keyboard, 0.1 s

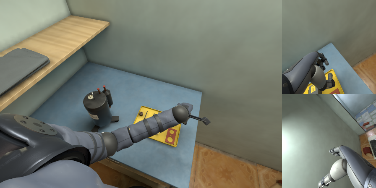R 488 -35 71, 20 6 98, 96 21 -21, 96, tips 15 -12 123, 21 106 124, 4 106 125, -13 107 122, -28 104 102. L 252 651 381, 20 98 1, -43 10 -90, 16, tips 17 -25 106, 18 -69 108, 6 -43 74, -10 -40 66, -21 -39 59. Base. Head 31 50. Camera 1598, 0 76 65, 100 0 0

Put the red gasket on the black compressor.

L> a13 f15 s6 q1 j2
